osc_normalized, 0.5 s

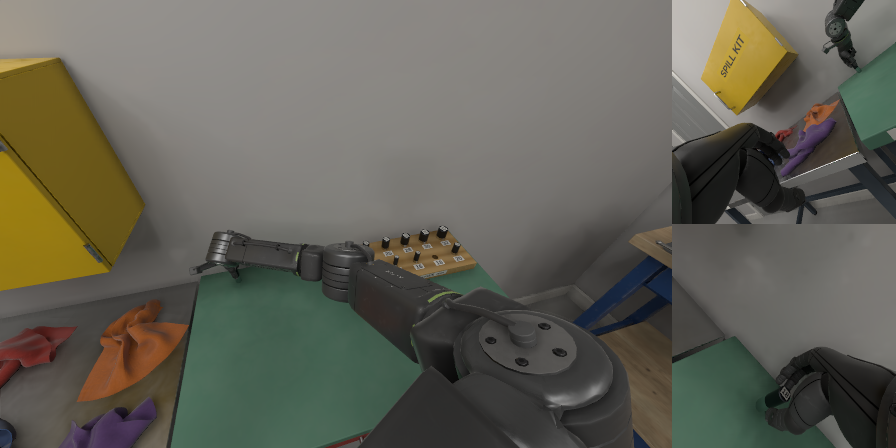R 685 -141 871, 0 0 -100, 95 -30 0, 29, tips 13 19 104, 20 60 105, 5 60 106, -8 34 56, -18 33 50. L 264 260 900, 50 0 -87, -87 0 -50, 39, tips 13 -14 105, 18 -66 105, 3 -65 105, -11 -65 102, -23 -67 92. Base. Head -40 40. Camera 118 -53 1462, 59 -49 -64, -64 -77 0

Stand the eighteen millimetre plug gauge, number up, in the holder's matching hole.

[0.000, 0.000, 0.000, 0.000, 0.000, 0.000, 0.69, 0.000, 0.045, 0.000, 0.000, -0.059, 0.003, 0.000, -0.063, 0.003, 0.000, 0.000, 0.000, 0.000, 0.000, 0.000, 0.000, 0.000, 0.000, 0.000, 0.000, 0.000, 0.03, 0.000, 0.000, 0.000, 0.000, 0.000, 0.000, 0.000, 0.000, 0.000, 0.000, 0.000, 0.000, 0.000, 0.000, 0.000, 0.000, 0.000, 0.000, 0.000, 0.000]
